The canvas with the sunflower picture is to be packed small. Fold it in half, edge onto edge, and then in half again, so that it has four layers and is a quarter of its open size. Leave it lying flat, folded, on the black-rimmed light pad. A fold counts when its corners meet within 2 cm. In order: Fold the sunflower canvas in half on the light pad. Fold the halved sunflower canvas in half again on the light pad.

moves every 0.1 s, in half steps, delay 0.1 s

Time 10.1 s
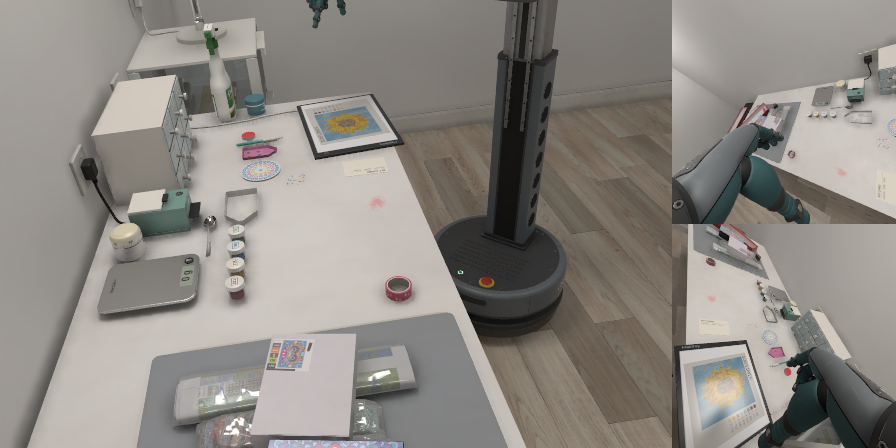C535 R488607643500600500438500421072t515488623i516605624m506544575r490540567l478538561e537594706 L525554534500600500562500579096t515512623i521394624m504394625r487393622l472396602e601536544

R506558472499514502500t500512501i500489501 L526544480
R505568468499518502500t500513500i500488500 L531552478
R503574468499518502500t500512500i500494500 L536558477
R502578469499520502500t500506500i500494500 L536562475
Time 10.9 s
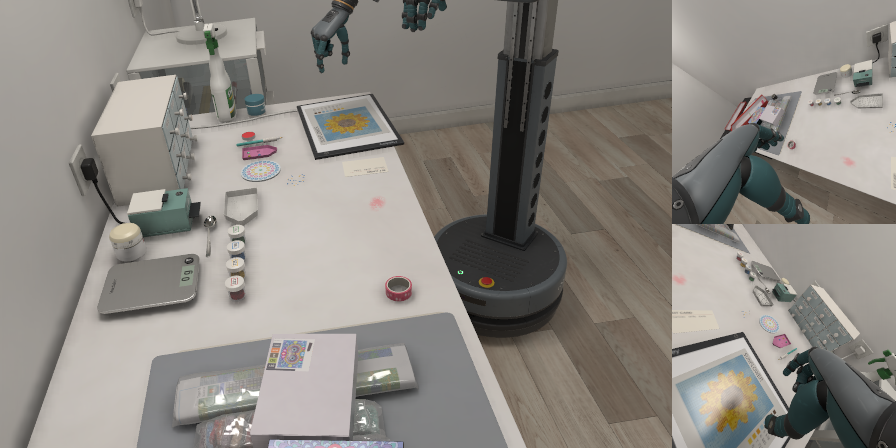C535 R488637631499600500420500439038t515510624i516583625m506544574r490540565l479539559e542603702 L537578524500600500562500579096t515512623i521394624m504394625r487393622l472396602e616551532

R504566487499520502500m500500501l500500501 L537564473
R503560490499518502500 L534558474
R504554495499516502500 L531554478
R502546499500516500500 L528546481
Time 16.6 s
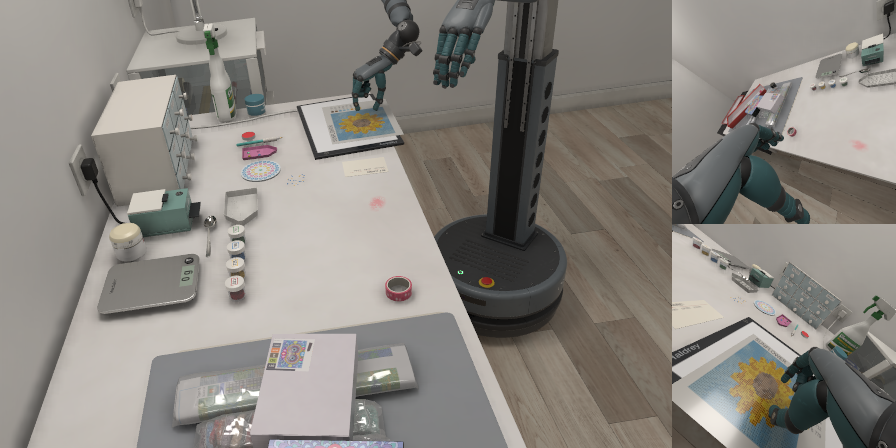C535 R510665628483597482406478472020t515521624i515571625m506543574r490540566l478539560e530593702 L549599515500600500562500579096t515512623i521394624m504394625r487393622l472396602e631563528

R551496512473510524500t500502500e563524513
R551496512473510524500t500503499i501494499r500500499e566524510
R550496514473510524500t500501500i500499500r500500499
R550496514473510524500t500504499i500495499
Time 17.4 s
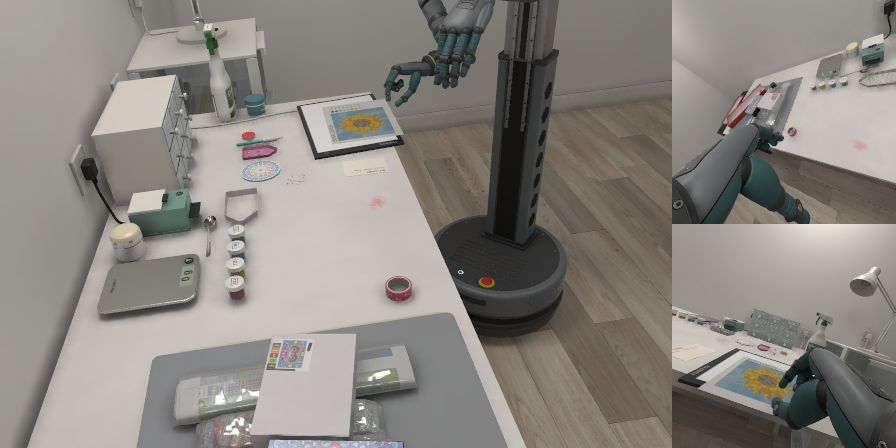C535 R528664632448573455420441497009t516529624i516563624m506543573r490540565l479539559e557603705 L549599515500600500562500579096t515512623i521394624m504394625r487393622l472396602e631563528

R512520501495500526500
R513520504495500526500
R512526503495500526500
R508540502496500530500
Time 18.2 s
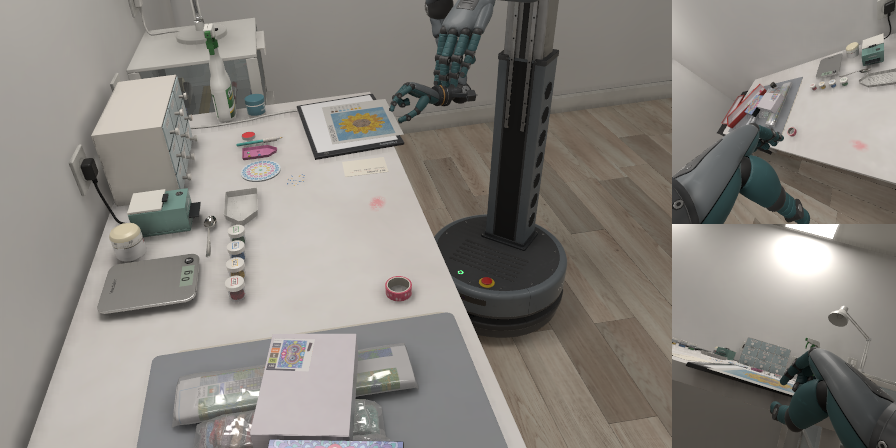C535 R530674632427546451445416503015t515525624i515567625m506543574r490540566l479539560e566619688 L549599515500600500562500579096t515512623i521394624m504394625r487393622l472396602e631563528

hold
hold
hold
R499502502
hold
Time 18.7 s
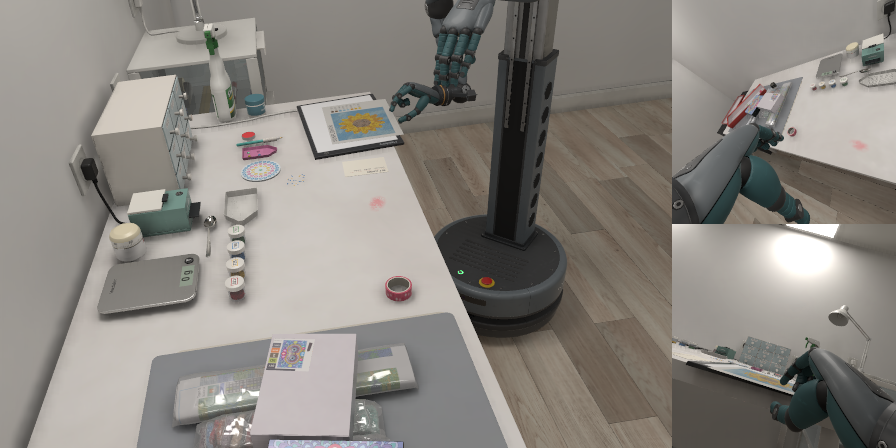C535 R530674632427547451445417502015t515525624i515567625m506543574r490540566l479539560e566619688 L549599515500600500562500579096t515512623i521394624m504394625r487393622l472396602e631563528

hold
R489502495500506500500t500501500
R478504490500512500500t500503500i500498500m500500499
R475502491t500504500i500497500m500500497r500500498l500501498
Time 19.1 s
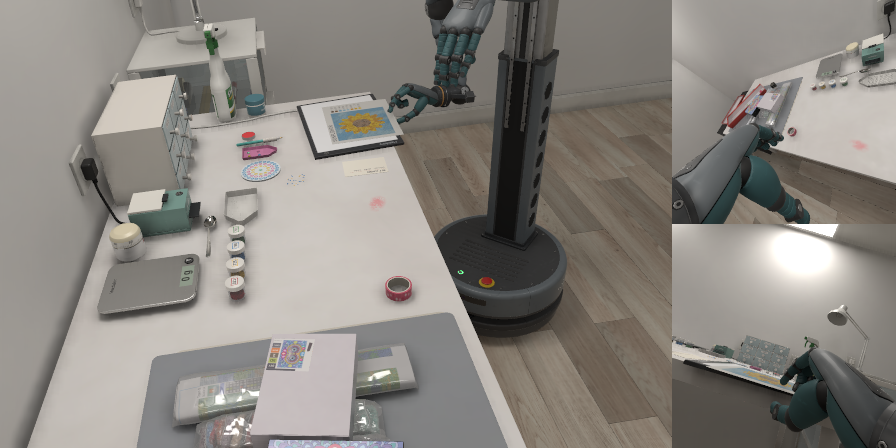C535 R528675632425547453445417504015t515526624i515567625m506543574r490540566l479539560e566619687 L549599515500600500562500579096t515512623i521394624m504394625r487393622l472396602e631563528

R480500497m499500500r500500501l501500500
R490496499t500504500i500497500m500500501r500500501l500500501
R498490499t500501500i500499500r500500501l500500501
R504486501t500503499i500497499m500500498r500501498l500500498
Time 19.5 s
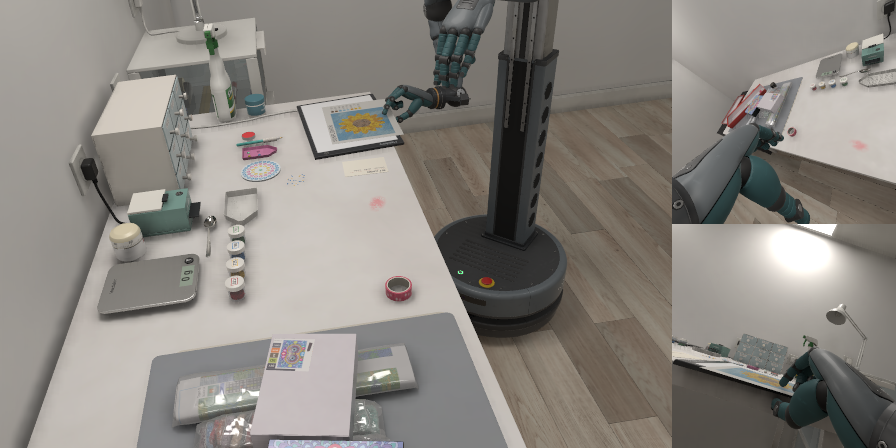C535 R524674630424547455445417505008t515530624i516564625m506543574r490540566l479539560e565620686 L549599515500600500562500579096t515512623i521394624m504394625r487393622l472396602e631563528

R506486502t500503500i500497500m500500501r500500499l501500500
R504490501m500500501r500500501
R502492501t500502501r500500501l500500501
Rt500503500i500497500
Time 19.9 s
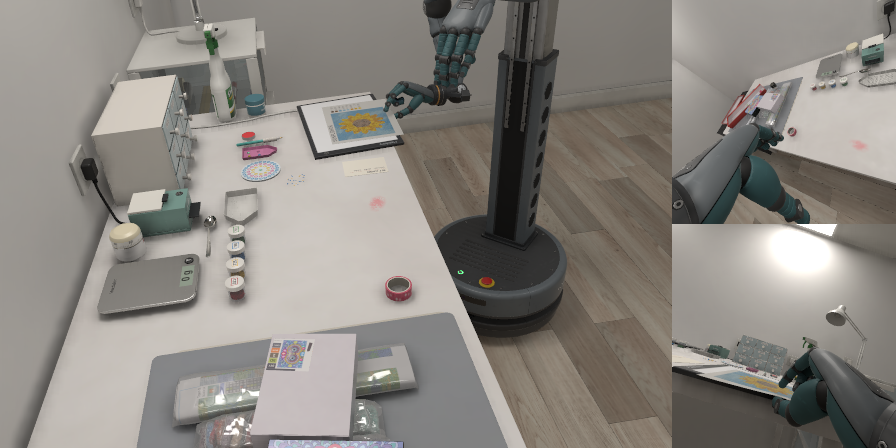C535 R525672630424547455445417505004t515533624i516562625m506543574r490540566l479539559e565619688 L549599515500600500562500579096t515512623i521394624m504394625r487393622l472396602e631563528

Rt500504500i500496500
Rt500504500
Rt500504500i501496500
Rt500504500i501496500
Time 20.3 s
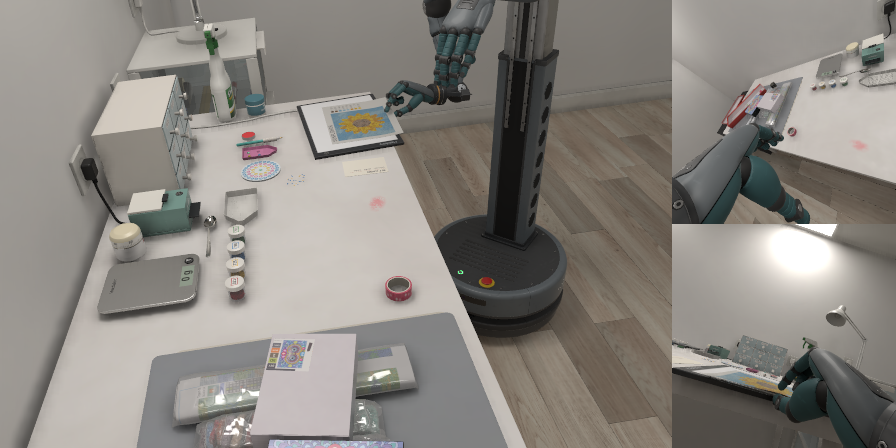C535 R525672630424547455445417505000t515537624i516558625m506543574r490540566l479539560e565618689 L549599515500600500562500579096t515512623i521394624m504394625r487393622l472396602e631563528

Rt499504500i500496500
Rt500504500i500496500
Rt500504500i500496500
Rt500505500i501495500
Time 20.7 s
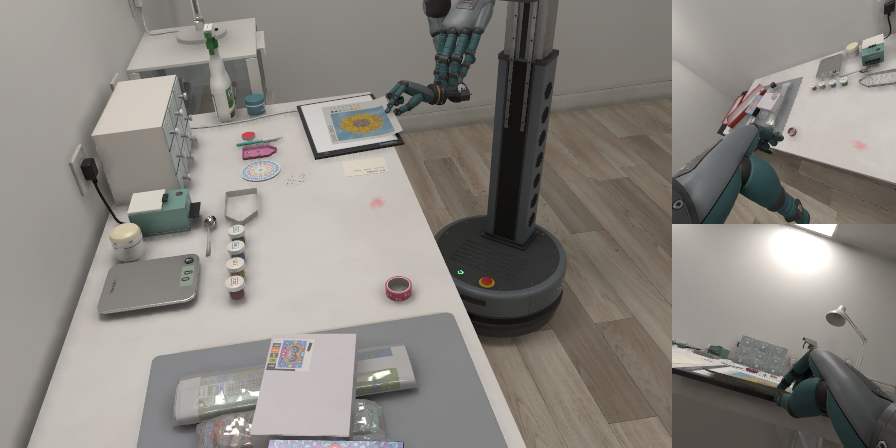C535 R525672630424547455445417505000t515540625i516554626m506543574r490540566l479539560e565618689 L549599515500600500562500579096t515512623i521394624m504394625r487393622l472396602e631563528

Rt500506500i501494499
Rt500507499i501493498
Rt500507497i501493498m500500499r500500499
Rt501509497i502491497m500500497r500500497l500500498
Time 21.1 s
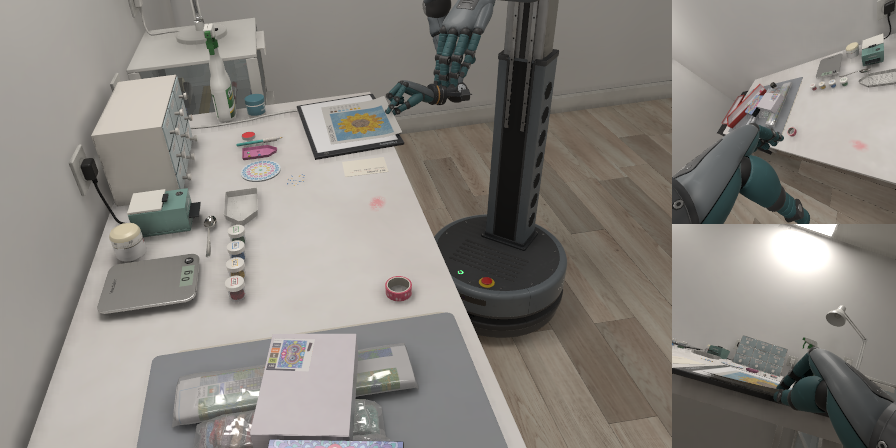C535 R525672630424547455445417505000t515541626i516553626m506543574r490540566l479539560e565618689 L549599515500600500562500579096t515512623i521394624m504394625r487393622l472396602e631563528

Re484504498
Rm500500497r500500497l501500497e469506493
Rm500500497r500501498e463506490
Rr500501498l501501498e466504488
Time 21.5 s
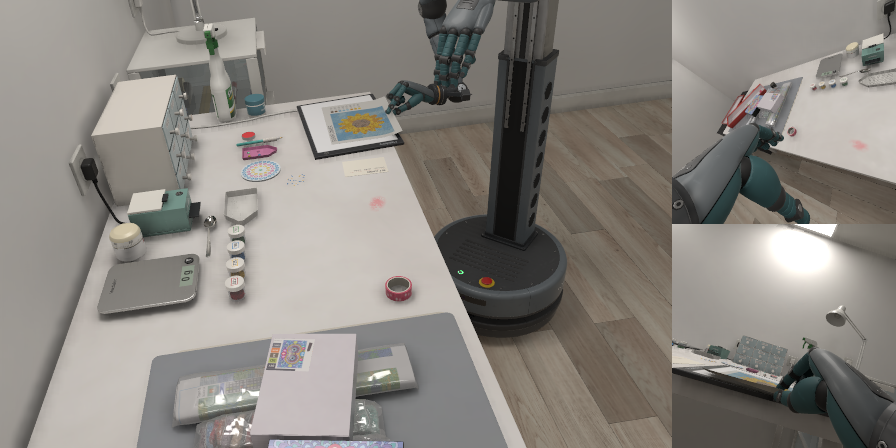C535 R525672630424547455445417505000t515541626i517553626m506543571r490540563l479539557e562619688 L549599515500600500562500579096t515512623i521394624m504394625r487393622l472396602e631563528

Rm500500498e466504488
Rl500501499e468504489
R496492501501502488500
R488484499503502474500e477472537
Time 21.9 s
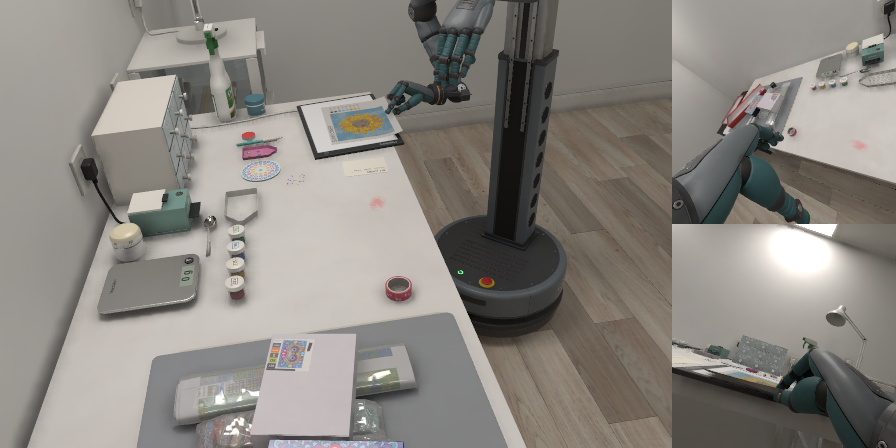C535 R525671630425548455444417505000t515541626i517553626m506543569r490541561l479540555e554620686 L549599515500600500562500579096t515512623i521394624m504394625r487393622l472396602e631563528

R485482500503500468500e475464545
R485482500503498466500
R486484498505500466500
R484482498505500468500
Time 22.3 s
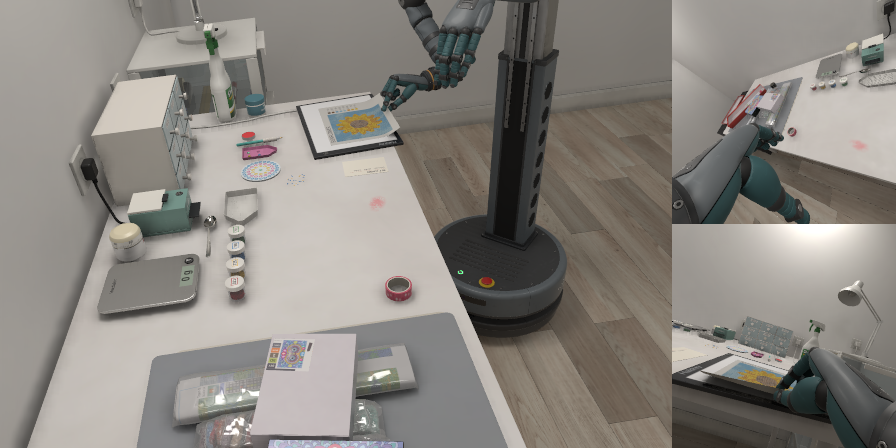C535 R522668630440567457425434502000t516542625i517554626m506543568r490541561l479540555e548612694 L549599515500600500562500579096t515512623i521394624m504394625r487393622l472396602e631563528

R486482498503500468500
R486484498503500468500
R486484498503500468500
R485484500505500468500
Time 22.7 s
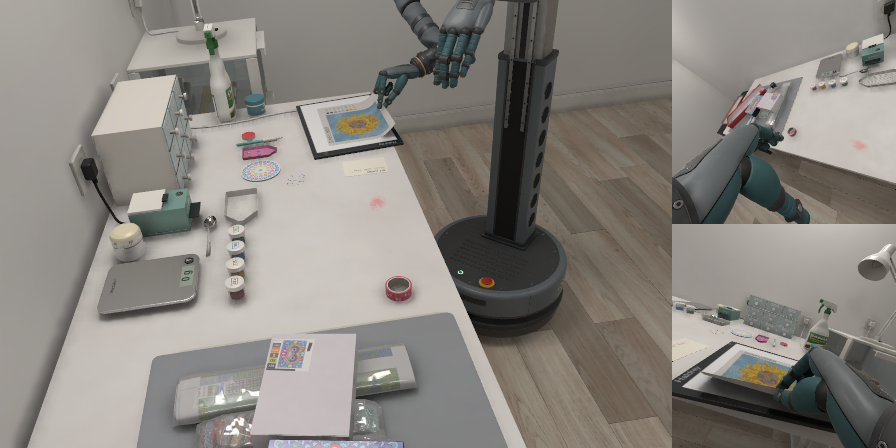C535 R519665629459582460411455501000t516542625i517554626m506543568r490541561l479540555e539604699 L549599515500600500562500579096t515512623i521394624m504394625r487393622l472396602e631563528

R485486500505500468500
R486486498503500466500
R486486498503500466500
R485486500505500468500
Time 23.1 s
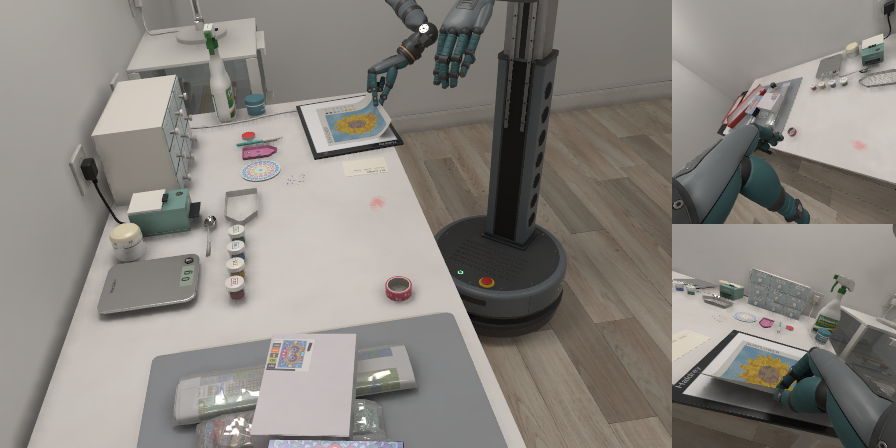C535 R517663629481591463402480499000t516542625i517554626m506543568r490541561l479540555e528594701 L549599515500600500562500579096t515512623i521394624m504394625r487393622l472396602e631563528

R484486500505500466500
R486488498505500466500
R484490498505500466500
R482490499506500464500
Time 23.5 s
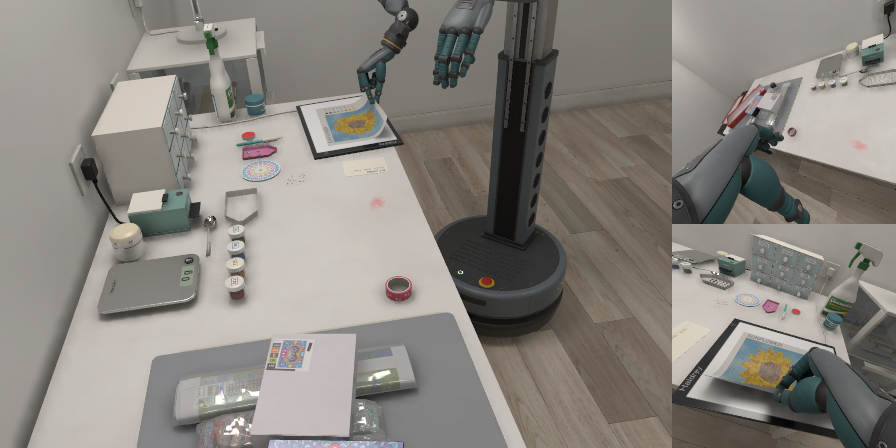C535 R514660629506594467400505499000t516542625i517554626m506543568r490541561l479540555e516580698 L549599515500600500562500579096t515512623i521394624m504394625r487393622l472396602e631563528

R479492500504500462500
R479492500504500462500
R479492500506502462500
R481492501506502462500
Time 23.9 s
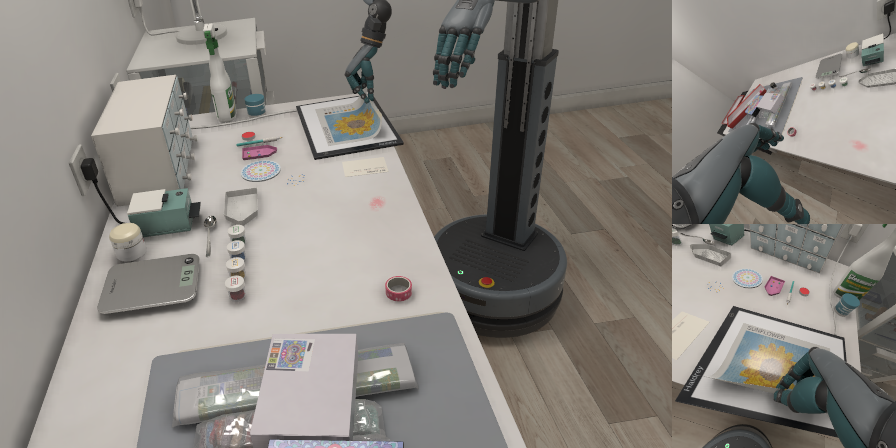C535 R510658628532590471406534499000t516542625i517554626m506543568r490541561l479540555e508564692 L549599515500600500562500579096t515512623i521394624m504394625r487393622l472396602e631563528

R482494499505500466500e497486495
R482496499504500470500
R482498499504500470500
R482498499504500470500
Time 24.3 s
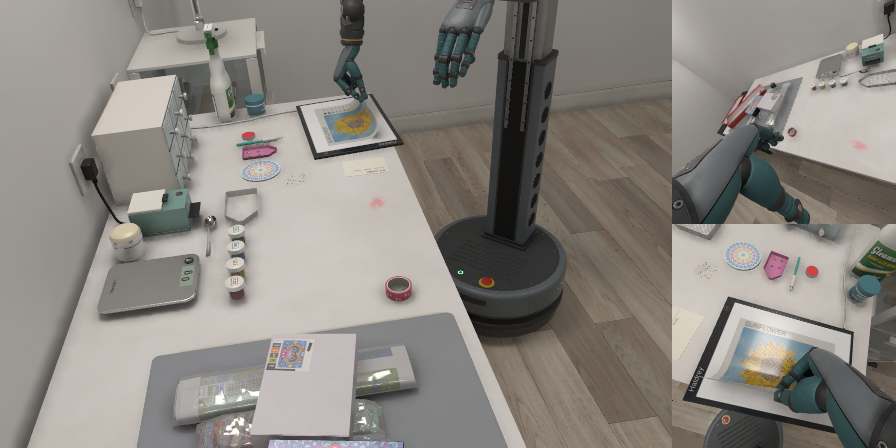C535 R505657628553580474417556502000t516542625i517554626m506543568r490541561l479540555e507559690 L549599515500600500562500579096t515512623i521394624m504394625r487393622l472396602e631563528

R484498500504500470500
R482498499502500469500
R469504498503500468500
R456512494505498466500
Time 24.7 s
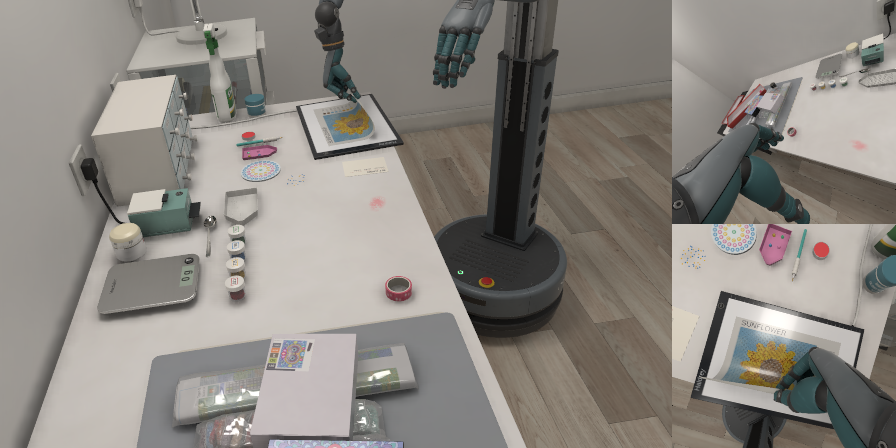C535 R500657627570567475432573504000t516542625i517554626m506543568r490541561l479540555e510573693 L549599515500600500562500579096t515512623i521394624m504394625r487393622l472396602e631563528

R463516492503498476500
R471516494
R475516499
R477514500
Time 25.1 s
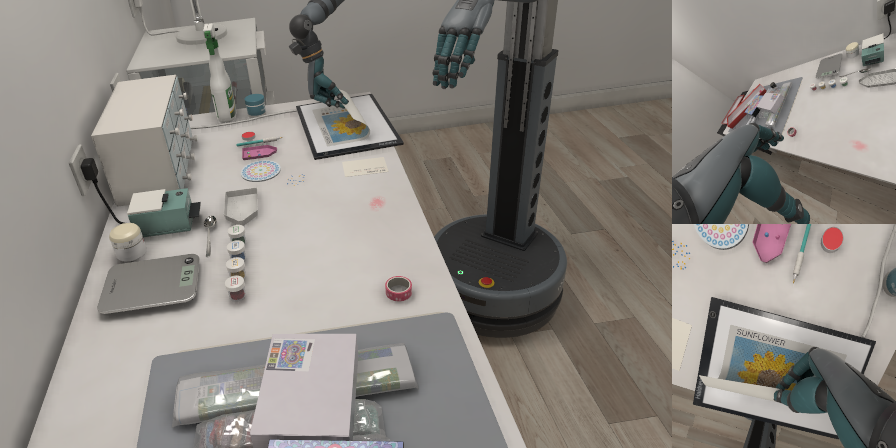C535 R492660625579556477443582505000t516542625i517554626m506543568r490541561l479540555e511590685 L549599515500600500562500579096t515512623i521394624m504394625r487393622l472396602e631563528

R485508500
R496502501
hold
R504498501500500500500
hold
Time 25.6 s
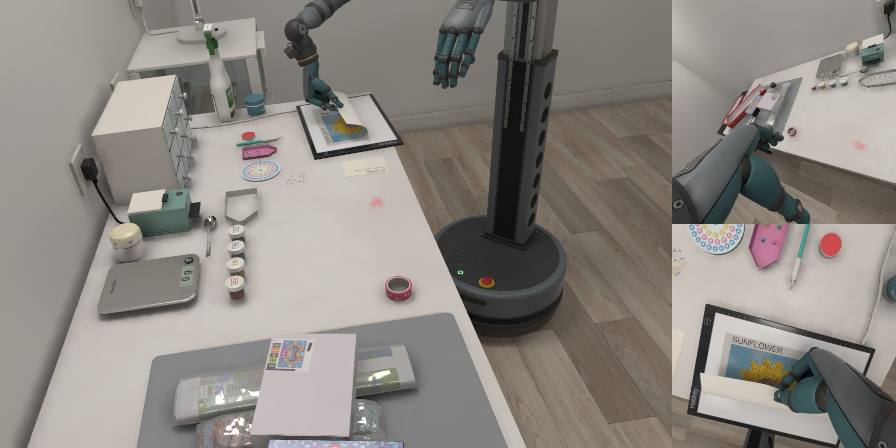C535 R489661625579556477443582505000t516542625i517554626m506543568r490541561l479540555e511593681 L549599515500600500562500579096t515512623i521394624m504394625r487393622l472396602e631563528

hold
R502500501
hold
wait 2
R492502498501498504500
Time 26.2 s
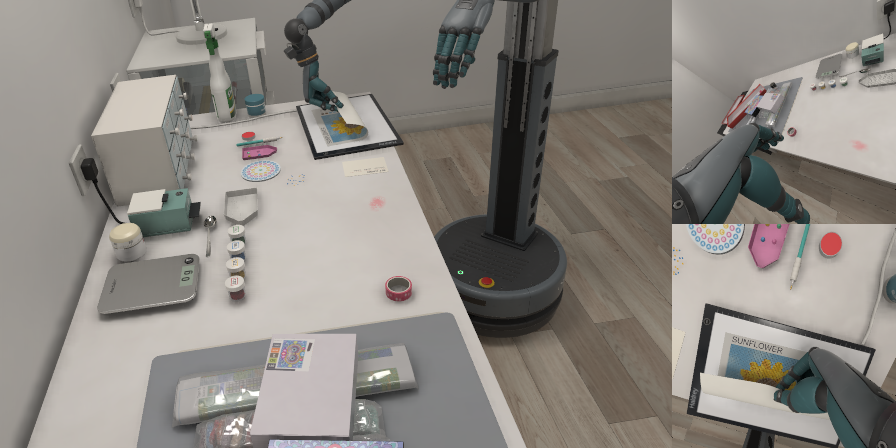C535 R489662625579556477443582505000t516542625i517554626m506543568r490541561l479540555e511593681 L549599515500600500562500579096t515512623i521394624m504394625r487393622l472396602e631563528

R481508495500496508500
R477510494497496510500
R479510494497496510500
R481510495499494510500
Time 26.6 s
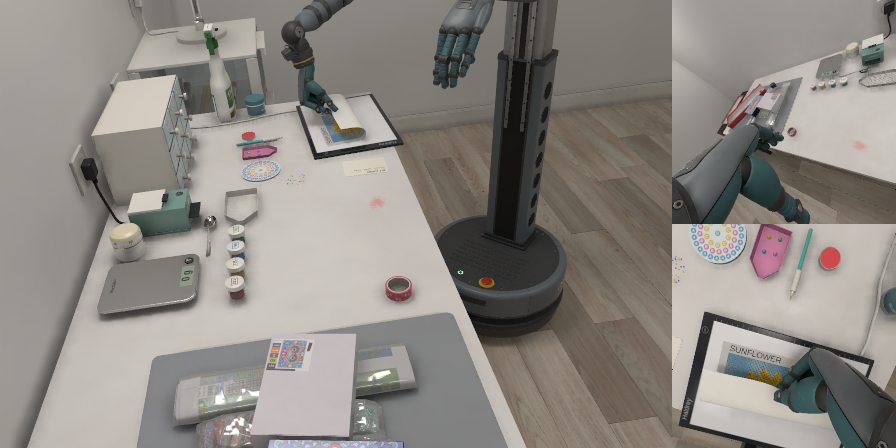C535 R484664624577560478439579503000t516542625i517554626m506543568r490541561l479540555e510594678 L549599515500600500562500579096t515512623i521394624m504394625r487393622l472396602e631563528

R479510494499494510500
R479510494499496510500
R481508495499496512500
R490508497496498522500
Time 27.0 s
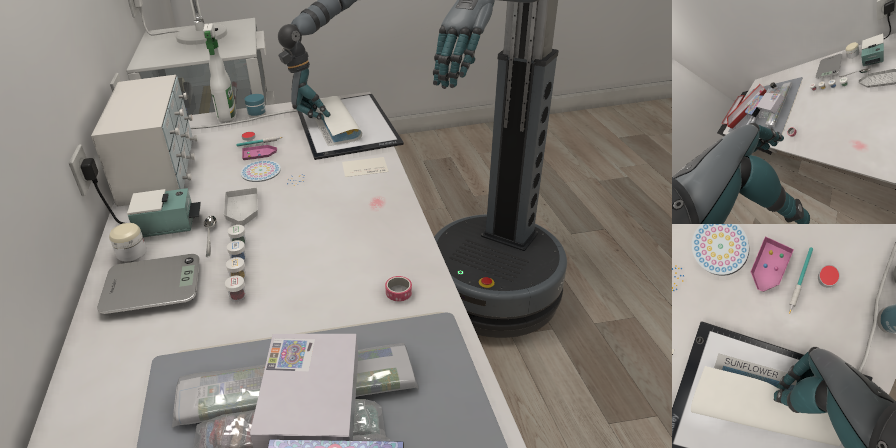C535 R479666622573566481433574500000t516542625i517554626m506543568r490541561l479540555e510596675 L549599515500600500562500579096t515512623i521394624m504394625r487393622l472396602e631563528

R500506500493500531500
R506502502492500535500
R508504502492500537500
R508504502492500537500
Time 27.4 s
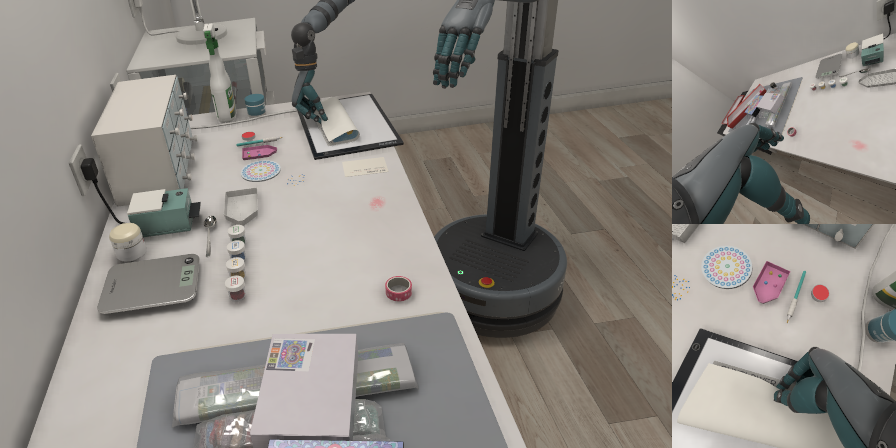C535 R477669622556580478418556496000t515542625i517554626m506543568r490541561l479540555e512593682 L549599516500600500562500579096t515512623i521394624m504394625r487393622l472396602e631563528

R508504502492500535500i500491497
R504502499493500533500t500505498i500494498m500500501r500500501l500500501
R504500499494500529500t500499499i499500499m500500504r500499503l500500502
R504500499494500528500t501495499i500504499m500500506r500499505
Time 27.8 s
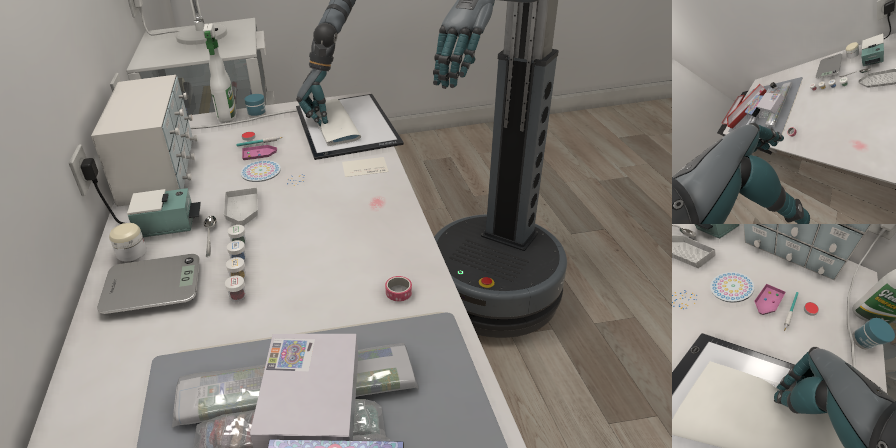C535 R477670622533590473406533493000t514541625i516553626m506543569r490541562l479540556e514589690 L549599515500600500562500579096t515512623i521394624m504394625r487393622l472396602e631563528

R504500499494500528500t501495499i500505500r500499503l500500502
R504500501494500529500t500495499i499505500r500500502
R502500501494500528500
R500500500495502524500t500494500i499506500l500499501e527526508
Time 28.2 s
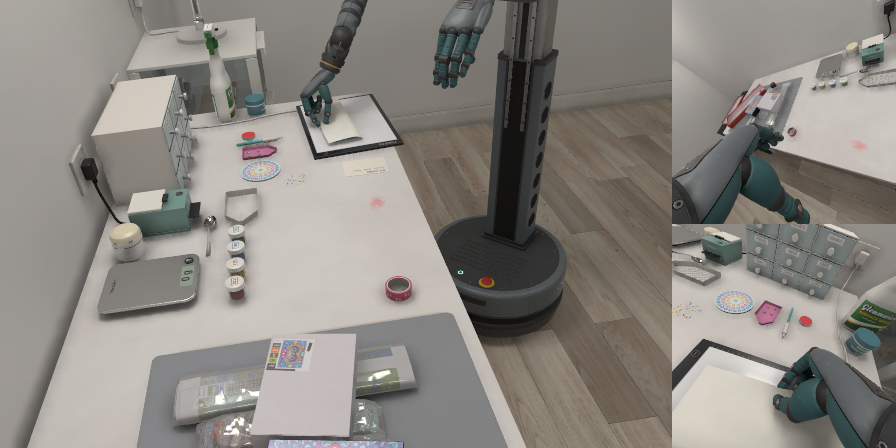C535 R477670622514594468401512491000t515535624i516558626m506543574r490540566l478540558e520592694 L549599515500600500562500579096t515512623i521394624m504394625r487393622l472396602e631563528

R498498499497502520500t500494500i499507500
R498500499498500516500i499505500
R498500501496500513500l501500501
R499498502497500510500
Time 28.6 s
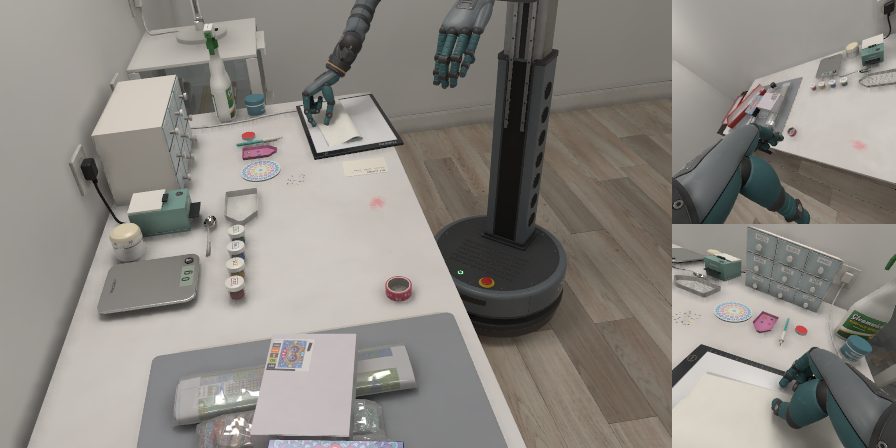C535 R476670621501594466400498492009t515530624i515564625m506543575r490540566l478539559e525597696 L549599515500600500562500579096t515512623i521394624m504394625r487393622l472396602e631563528

hold
R502500501
hold
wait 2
R502492501t500497501i500502500
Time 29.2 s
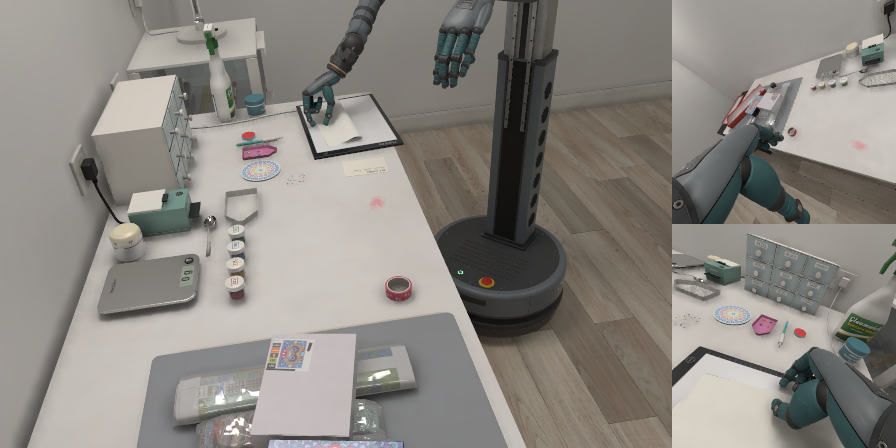C535 R475670621498594465400495492009t515529624i515564625m506543575r490540566l479539560e527599696 L549599515500600500562500579096t515512623i521394624m504394625r487393622l472396602e631563528

R504486501501498498500i500503500
R517486507505490489500
R528488512508482479500t500499500
R534490514509478475500
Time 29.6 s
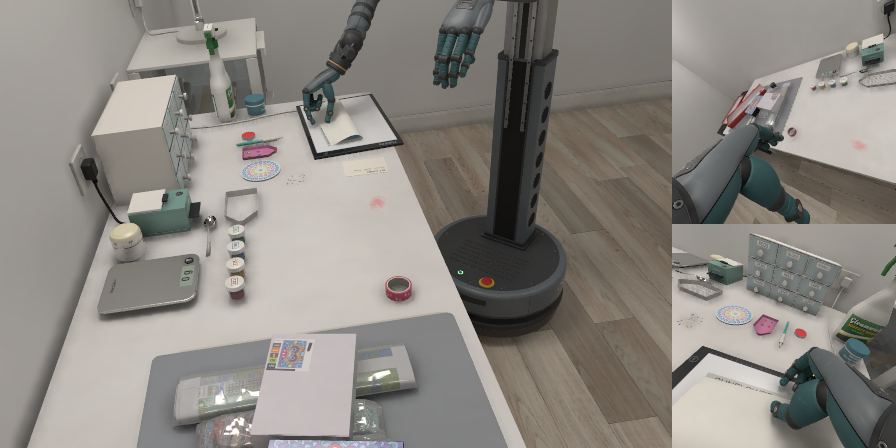C535 R477669622503594466401499489013t515527625i515566625m506543575r490540566l479539560e524594697 L549599515500600500562500579096t515512623i521394624m504394625r487393622l472396602e631563528

R534492514509478475500t500499500i500502500
R526494511513480485500t500498500i500503500
R517496507514482494500
R515500504513482497500
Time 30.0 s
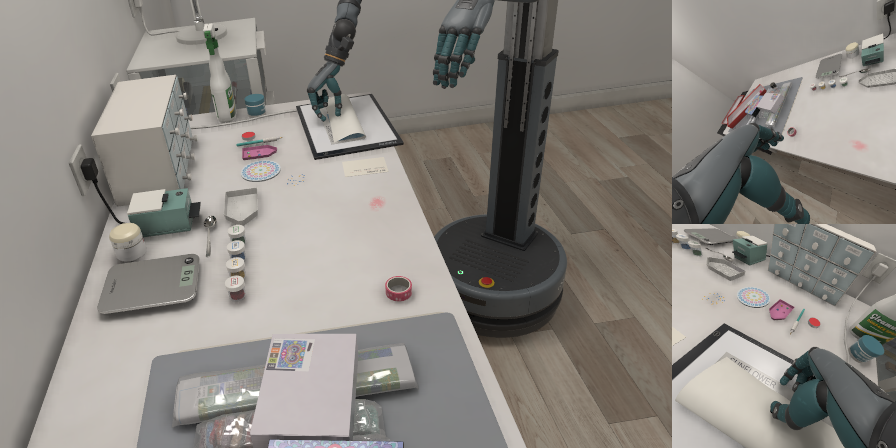C535 R484667625522595476405516474015t515526625i515568625m506543575r490540566l479539560e515580696 L549599515500600500562500579096t515512623i521394624m504394625r487393622l472396602e631563528

R515502504513482499500
R512510503512478501500
R508518502511478505500
R515512504507486504500
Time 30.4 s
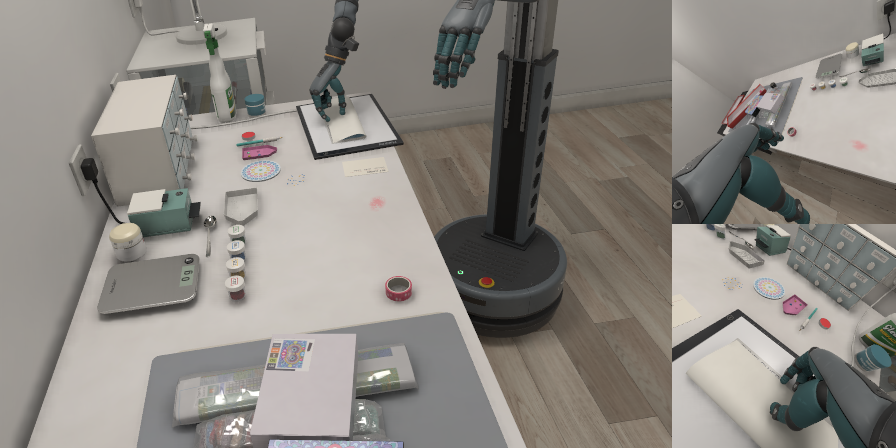C535 R486669626526596490410520461017t515525625i515570625m506543575r490540566l479539560e513579694 L549599515500600500562500579096t515512623i521394624m504394625r487393622l472396602e631563528

R527504508
R539504509500500500500
R547504511
R551504512
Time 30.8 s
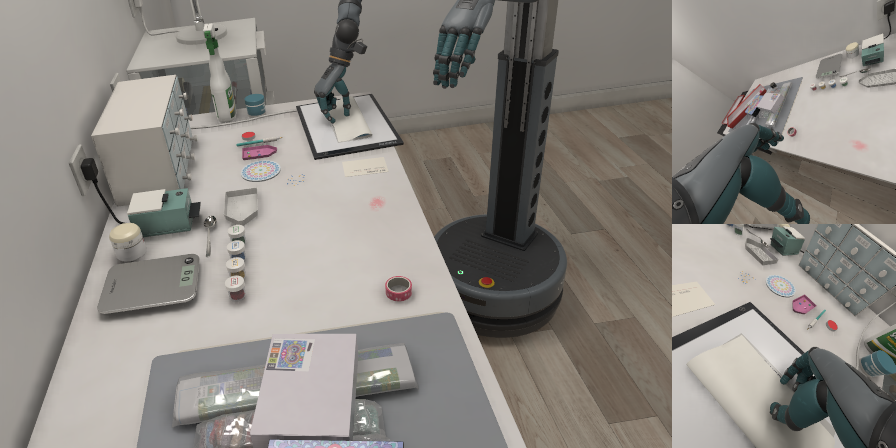C535 R490670627524597494412519456016t515525625i515569625m506543575r490540566l479539560e513579695 L549599515500600500562500579096t515512623i521394624m504394625r487393622l472396602e631563528

R554504513
R556504514
R558504514
R556504514
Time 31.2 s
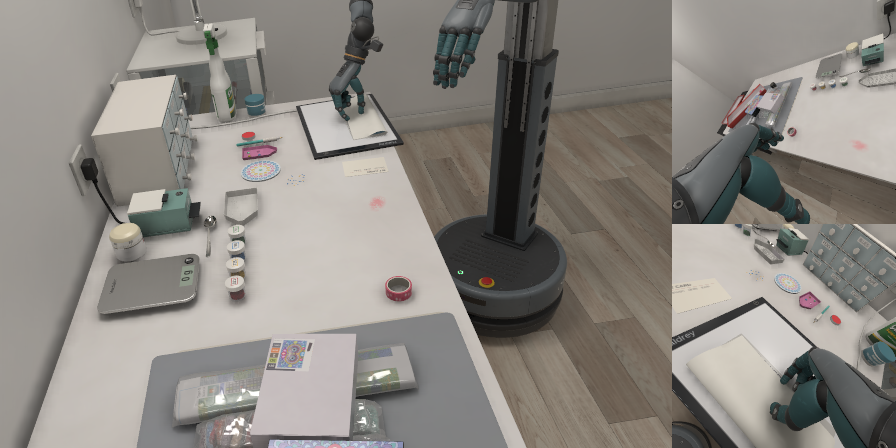C535 R501670629523597494412518456016t515525625i515569625m506543575r490540566l479539560e515578697 L549599515500600500562500579096t515512623i521394624m504394625r487393622l472396602e631563528

R554504513
R553504513i499501501
R548504513
R542504512499502502500
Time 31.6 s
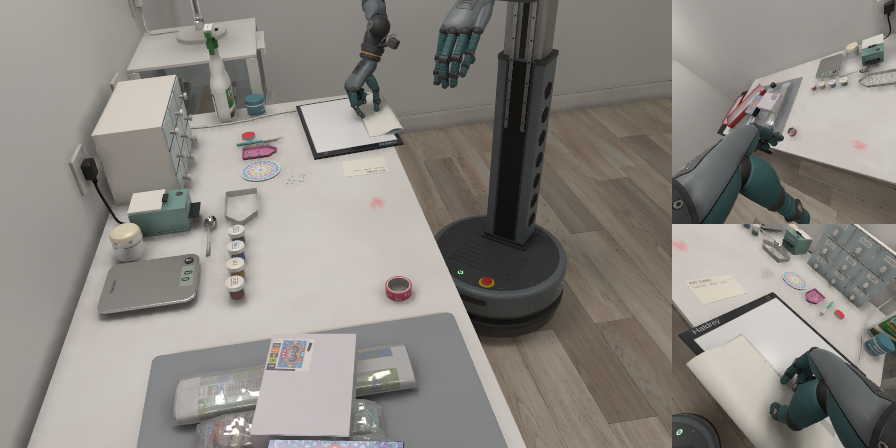C535 R511670631523597494412518456017t515525625i515569625m506543575r490540566l479539560e518579700 L549599515500600500562500579096t515512623i521394624m504394625r487393622l472396602e631563528

R537506510t501498500i500502500e516514509
R525504509503500488500t501497500i500504500
R512502508506500477500t500499500i500502500
R507502506505502481500t500496500i500505500
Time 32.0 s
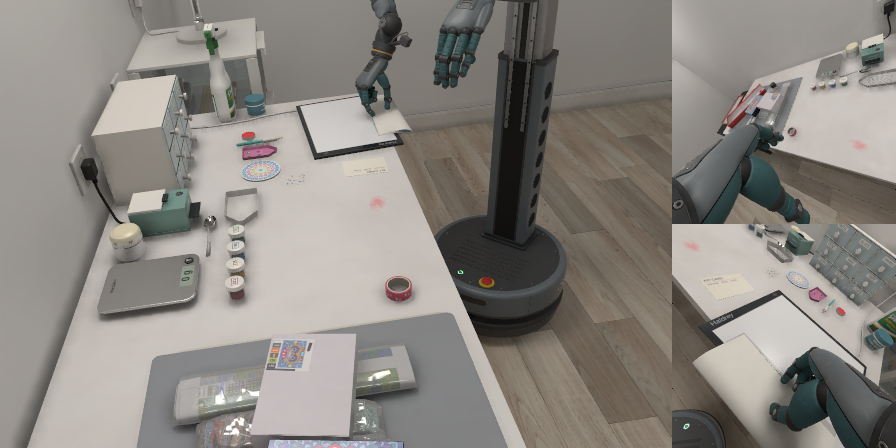C535 R518670633524597494412519456019t515523625i515571626m506543574r490540566l479539560e520579701 L549599515500600500562500579096t515512623i521394624m504394625r487393622l472396602e631563528

R510502507t500498500i500503500
R514502508500500500500t500494500i500508500
R514504508498500506500t500498500i500505500
R514506508496502513500t500494500i500509500
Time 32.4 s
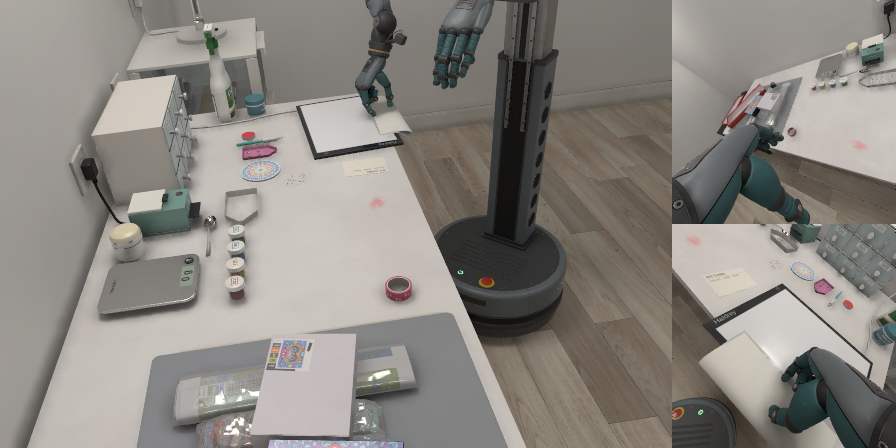C535 R519669633531595496414526456024t515520625i515575625m506543574r490540566l479539560e517577700 L549599515500600500562500579096t515512623i521394624m504394625r487393622l472396602e631563528

R516508509496502522500t500498500i500506500
R516510509494500528500t500494500i500510500
R514512508492500529500i500509500
R513512506492502529500
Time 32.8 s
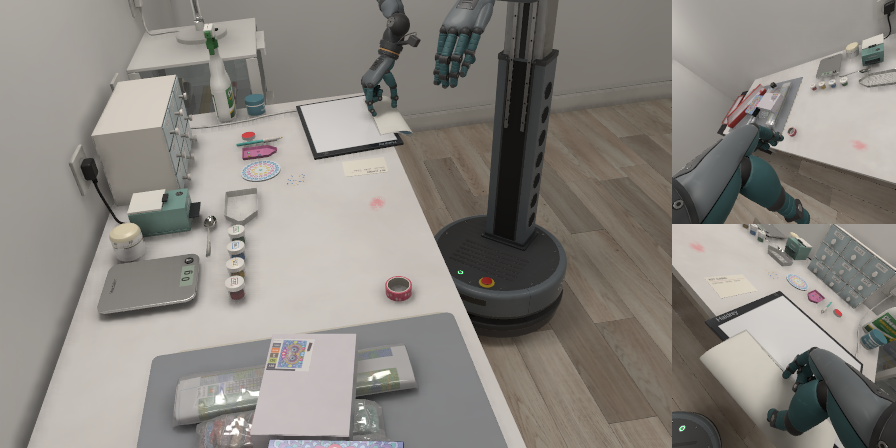C535 R521670634515599492411510455032t515515625i515581625m506543574r490540566l479539560e526583705 L549599515500600500562500579096t515512623i521394624m504394625r487393622l472396602e631563528

R509514505493502531500
R505514504492502535500
R505512504490502535500t500502500i500501500e572536503
R507512504491500533500t500507499i500493500m500500499r500500499l500500499
